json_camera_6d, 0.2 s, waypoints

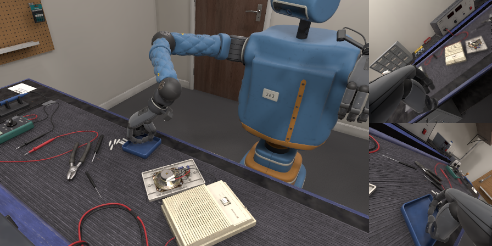R -146 66 866, 1 82 58, -100 1 0, 0, tips 17 38 108, 25 54 109, 6 44 66, -13 42 59. L 403 -30 620, 0 83 55, 55 -46 70, 22, tips 17 -27 124, 25 -66 125, 6 -66 125, -14 -67 121. Camera 548, 0 -83 -55
{"right": {"position": [-0.146, 0.066, 0.866], "rotation": [0.009, 0.577, -0.817, -1.000, 0.013, -0.002], "gripper": 0.000, "thumb": [0.017, 0.038, 0.108], "index": [0.025, 0.054, 0.109], "middle": [0.006, 0.044, 0.066], "ring": [-0.013, 0.042, 0.059]}, "left": {"position": [0.403, -0.030, 0.620], "rotation": [-0.836, -0.303, 0.457, 0.549, -0.460, 0.698], "gripper": 0.022, "thumb": [0.017, -0.027, 0.124], "index": [0.025, -0.066, 0.125], "middle": [0.006, -0.066, 0.125], "ring": [-0.014, -0.067, 0.121]}}

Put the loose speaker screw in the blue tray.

{"right": {"position": [-0.146, 0.073, 0.870], "rotation": [0.008, 0.602, -0.798, -1.000, -0.006, -0.015], "gripper": 0.000, "thumb": [0.018, 0.042, 0.106], "index": [0.025, 0.051, 0.107], "middle": [0.006, 0.044, 0.066], "ring": [-0.013, 0.042, 0.058]}, "left": {"position": [0.403, -0.029, 0.619], "rotation": [-0.836, -0.304, 0.457, 0.549, -0.460, 0.698], "gripper": 0.022, "thumb": [0.017, -0.027, 0.124], "index": [0.025, -0.066, 0.125], "middle": [0.006, -0.066, 0.125], "ring": [-0.015, -0.067, 0.121]}}
